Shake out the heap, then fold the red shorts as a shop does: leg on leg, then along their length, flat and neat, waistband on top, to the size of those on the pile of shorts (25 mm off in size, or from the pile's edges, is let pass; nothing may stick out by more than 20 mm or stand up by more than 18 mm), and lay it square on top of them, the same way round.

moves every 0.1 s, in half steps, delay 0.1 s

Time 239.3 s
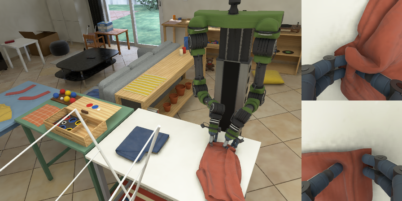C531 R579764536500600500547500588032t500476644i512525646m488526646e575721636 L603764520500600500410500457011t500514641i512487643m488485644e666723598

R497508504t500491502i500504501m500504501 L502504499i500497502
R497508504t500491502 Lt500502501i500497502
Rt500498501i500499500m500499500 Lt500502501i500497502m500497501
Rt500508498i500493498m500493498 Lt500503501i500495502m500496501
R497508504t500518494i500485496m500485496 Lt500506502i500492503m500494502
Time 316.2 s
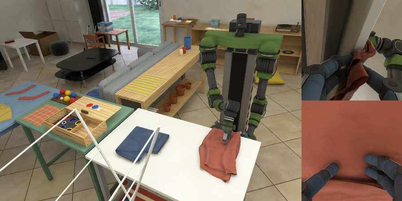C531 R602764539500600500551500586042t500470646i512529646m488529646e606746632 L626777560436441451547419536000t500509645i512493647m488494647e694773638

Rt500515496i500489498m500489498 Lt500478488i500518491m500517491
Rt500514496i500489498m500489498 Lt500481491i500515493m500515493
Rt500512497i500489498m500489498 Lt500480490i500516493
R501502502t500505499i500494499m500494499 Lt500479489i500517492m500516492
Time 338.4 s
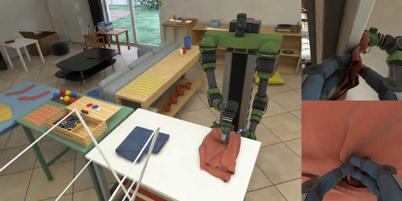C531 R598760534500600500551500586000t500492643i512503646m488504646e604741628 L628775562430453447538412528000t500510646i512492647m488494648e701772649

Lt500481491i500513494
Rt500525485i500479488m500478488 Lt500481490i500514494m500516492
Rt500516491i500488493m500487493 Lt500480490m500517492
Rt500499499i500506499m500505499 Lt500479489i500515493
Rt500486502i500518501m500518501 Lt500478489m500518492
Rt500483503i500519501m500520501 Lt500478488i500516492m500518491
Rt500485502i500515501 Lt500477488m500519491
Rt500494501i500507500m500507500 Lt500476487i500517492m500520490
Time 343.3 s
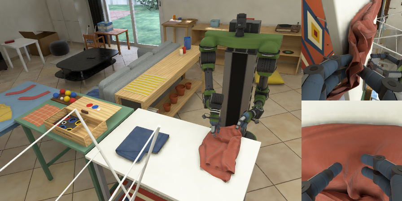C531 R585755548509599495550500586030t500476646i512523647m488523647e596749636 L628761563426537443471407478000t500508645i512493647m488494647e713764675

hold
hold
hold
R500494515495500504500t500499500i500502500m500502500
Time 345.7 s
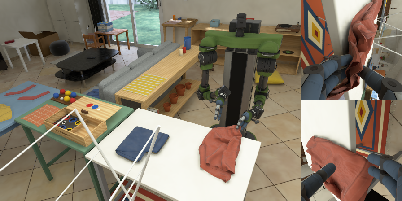C531 R598755592465567434531574559052t500465646i512534647m488534647e598773707 L628761563426537443471407477000t500508645i512493647m488494647e713764675

R530538526465498519500
R530546521466498518500
R530550517466498518500
R530552512469498514500
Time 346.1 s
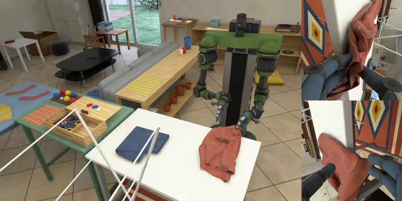C531 R603762596459548423522588543052t500465646i512534647m488534647e589770720 L628760563426537443471407477000t500508645i512493647m488494647e713764675

R528550509471498514500
R528548507473500513500
R524546504475500512500
R521542501478500510500
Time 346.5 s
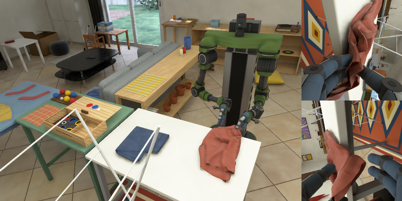C531 R607768597456535417516594531052t500465646i512534647m488534647e587769721 L628760563426537443471407477000t500508645i512493647m488494647e713764675

R518536500483500510500
R513524500
R507514501493500503500
hold
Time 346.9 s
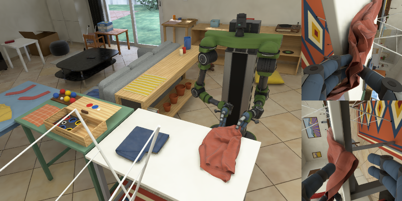C531 R609773597455525414511597522052t500465646i512534647m488534647e587770719 L628761563426537443471407477000t500508645i512493647m488494647e713764675

hold
hold
R500498500
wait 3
R501500497
hold
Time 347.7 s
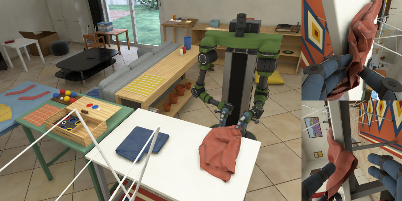C531 R609774597455524414511597521052t500465646i512534647m488534647e587770718 L628761563426537443471407477000t500508645i512493647m488494647e713764675

hold
R500498500
hold
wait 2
R502502499496500502500
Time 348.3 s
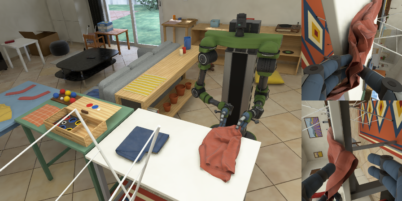C531 R609774596455524414511597521052t500465646i512534647m488534647e587770718 L628760563426537443471407477000t500508645i512493647m488494647e713764675

R504504498495500503500
R503506496490500507500
R504508494488500508500
R501510488485500509500
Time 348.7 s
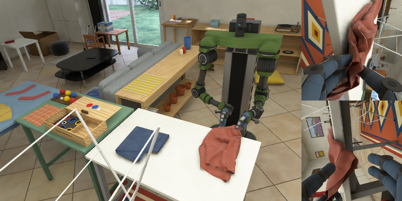C531 R610774596455521413510598519052t500465646i512534647m488534647e588770718 L628760563426537443471407477000t500508645i512493647m488494647e713764675

R501510484482500508500
R500508480480498509500
R501508478478498510500
R499506474479498512500
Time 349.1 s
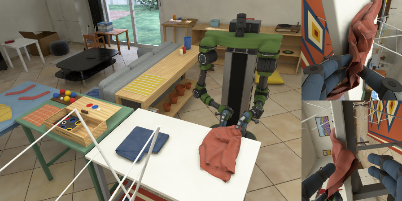C531 R610775594454511412505599510052t500465646i512534647m488534647e590771715 L628761563426537443471407477000t500508645i512493647m488494647e713764675

R496506473477500513500
R495504469479500512500
R494504468478500510500
R493502466480500509500
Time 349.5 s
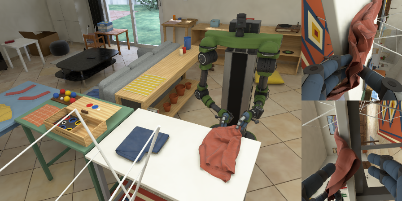C531 R609776589454496411498600497052t500465646i512534647m488534647e595772710 L628761563426537443471407477000t500508645i512493647m488494647e713764675

R493502466482500508500
R492500468486500509500
R492500473488500508500
R493500481
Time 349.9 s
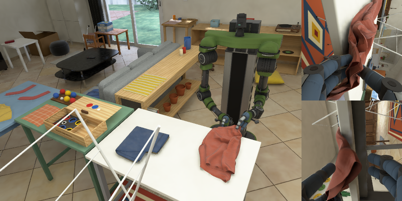C531 R608776584455487412494599488052t500465646i512534647m488534647e598773705 L628761563426537443471407477000t500508645i512493647m488494647e713764675

hold
hold
hold
hold
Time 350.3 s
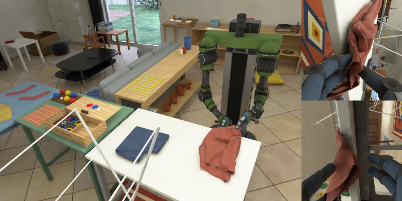C531 R607776582455483412491599485052t500465646i512534647m488534647e599773702 L628761563426537443471407477000t500508645i512493647m488494647e713764675

R500496500499500498500t500505500i500495500m500495500
R500494500
R499492498t500505500i500495500m500495500
R497492499t500505500i500495500m500495500
R497490499t500506500i500495500m500495500
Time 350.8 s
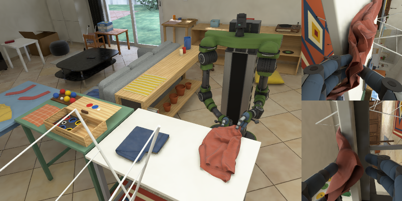C531 R607775581455483412492599485041t500471646i512528647m488528647e600773702 L628761563426537443471407477000t500508645i512493647m488494647e713764675

R497490499t500506500i500495500m500495500
R497490499t500506500i500495500m500495500
R497492499t500506500i500495500m500495500
R499492498t500506500i500495500m500495500
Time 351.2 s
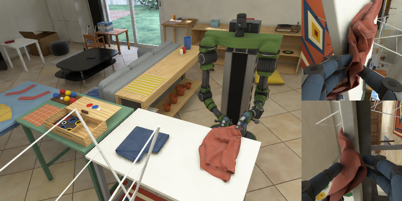C531 R607774581455483412492599485027t500478646i512523647m488522647e599773702 L628761563426537443471407477000t500508645i512493647m488494647e713764675

R499492498t500506500i500495500m500495500
R499492498t500506500i500495500m500495500
R498492501t500506500i500494500m500495500
R498492501t500506500i500494500m500495500
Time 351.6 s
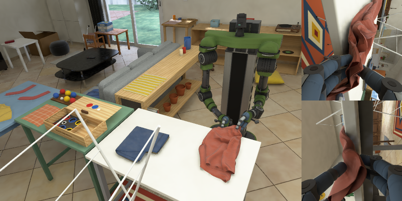C531 R607773581455483412492599485016t500484646i512518647m488517647e599773702 L628761563426537443471407477000t500508645i512493647m488494647e713764675

R498492501t500506500i500494500m500495500
Rt500506500i500494500m500495500
R499494498t500506500i500494500m500494500
Rt500507499i500494499m500494499
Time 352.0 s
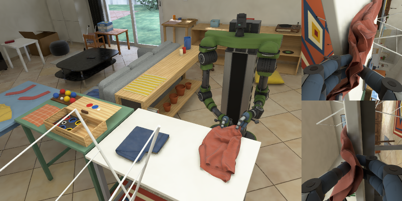C531 R607772581455483412492599485005t500490646i512512647m488512647e599773703 L628761563426537443471407477000t500508645i512493647m488494647e713764675

Rt500508499i500493499m500494499
Rt500503499i500492499m500493499
Ri500497499m500495499
Rt500516492i500488494m500489495
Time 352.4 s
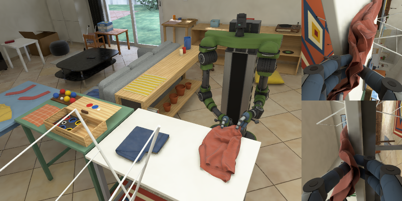C531 R606772580455483413492599485001t500491647i512509648m488510648e599773703 L628761563426537443471407477000t500508645i512493647m488494647e713764675

Rt500528484i500480489m500481490
Rt500535477i500473485m500475486
Rt500534478i500474486
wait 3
R499494503503500496500 L501496502501500497500
R496488502508500494500 L501494502503500496500
R496480502515498491500 L501492502504500494500
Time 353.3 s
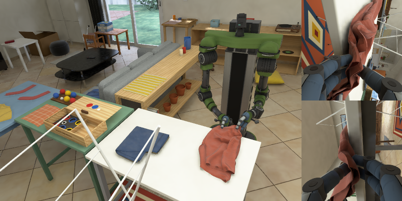C531 R606771580454485412493599486000t500493646i512509647m488510647e599773703 L628760563427538444470408477000t500508645i512493647m488494647e713764675

R496474502520498491500 L501490502506498493500
R495470503524498489500 L501488502506498493500
R495468503527498487500t500533479 L504486503507498492500
R495466503531498486500 L504484503507500490500i500524487
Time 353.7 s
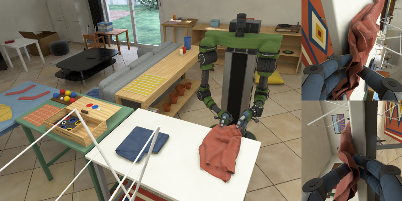C531 R605768580455496411498600496000t500493646i512509647m488510647e598773707 L628759563428542444467409474000t500508645i512493647m488494647e713764675

R495464503532498483500 L503482501508500489500
R495464503532498483500 L503482501507498488500
R494462501534498482500 L504482500510498489500
R494464501534498484500 L504482503510498489500
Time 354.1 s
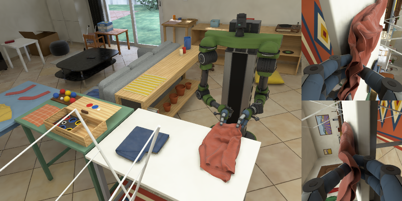C531 R604763580456517412509598515000t500493646i512509647m488510647e595772711 L628757563432549446461413470000t500508645i512493647m488494647e712765673

R494464501536498483500 L503482501510498489500
R496466502534498484500 L503482501510498489500
R496468502534498484500 L504482500510498489500
R496470502533498485500 L505482502508498489500
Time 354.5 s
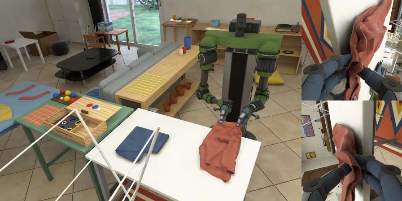C531 R603759581458535416516594531000t500493646i512509647m488510647e596772711 L629755563435555448457417465000t500508645i512493647m488494647e712766671

R496472502533498485500 L504484500508498489500
R498474501529498486500 L503488501507498490500
R498478501527498487500 L502490499506498493500
R497482499524498489500
